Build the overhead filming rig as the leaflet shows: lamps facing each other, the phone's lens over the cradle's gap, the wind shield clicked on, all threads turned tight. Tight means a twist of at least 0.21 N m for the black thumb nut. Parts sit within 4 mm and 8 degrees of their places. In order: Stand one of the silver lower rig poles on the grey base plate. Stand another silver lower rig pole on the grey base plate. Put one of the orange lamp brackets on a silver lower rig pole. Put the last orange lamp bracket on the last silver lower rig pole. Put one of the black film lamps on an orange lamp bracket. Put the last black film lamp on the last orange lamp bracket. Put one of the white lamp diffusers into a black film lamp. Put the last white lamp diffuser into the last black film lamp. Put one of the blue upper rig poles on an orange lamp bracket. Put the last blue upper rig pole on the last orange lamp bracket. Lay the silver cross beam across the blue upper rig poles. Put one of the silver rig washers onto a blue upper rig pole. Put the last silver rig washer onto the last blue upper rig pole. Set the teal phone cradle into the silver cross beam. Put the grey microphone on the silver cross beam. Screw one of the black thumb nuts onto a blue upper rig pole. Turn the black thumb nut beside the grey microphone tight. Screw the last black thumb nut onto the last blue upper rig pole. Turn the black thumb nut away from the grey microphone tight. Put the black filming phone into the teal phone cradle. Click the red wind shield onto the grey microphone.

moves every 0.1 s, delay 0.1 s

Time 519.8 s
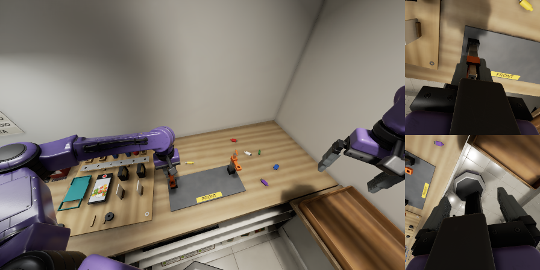C543 R591585297500600501584500445094e626545222 L466643335500600500596500528023e391574299

L500502501500499500500
hold
hold
L499502501500500500515
hold
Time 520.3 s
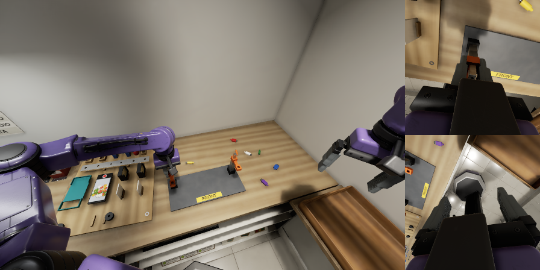C543 R591585297500600501583500445094e626545222 L466643335500600500596500528031e392574299

hold
L500500500
L500497499
L500482499
